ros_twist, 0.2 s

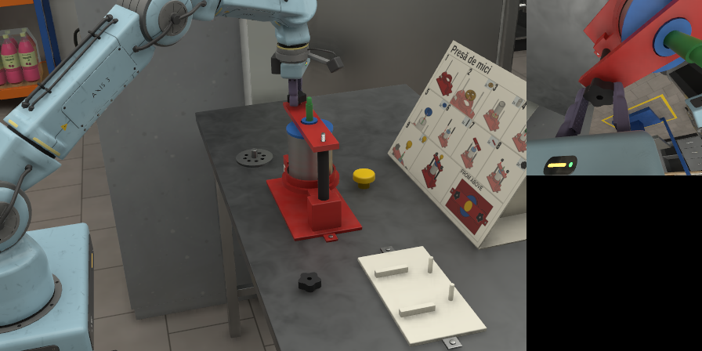R 630 328 205, 0 0 -100, -44 -90 0, 36. Base. Camera 309 -951 736, 17 87 -47, 97 -22 -5

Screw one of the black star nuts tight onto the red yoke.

twist: {linear: {x: -0.019, y: 0.016, z: 0.000}, angular: {x: 0.00, y: 0.00, z: -1.32}}
gripper: {position: 0.000}
cmd_vel: {linear: {x: 0.000, y: 0.000}, angular: {z: 0.00}}
